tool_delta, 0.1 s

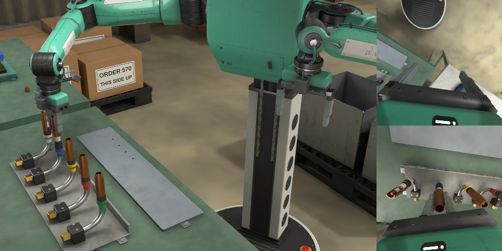R -423 709 1327, 0 100 -1, 78 0 -63, 24. L 286 553 1086, 0 100 0, 85 0 -52, 110. Base. Camera 884, 0 47 88, 100 1 0

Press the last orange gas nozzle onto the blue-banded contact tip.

R500500505500500500476 L500500500 B500500500
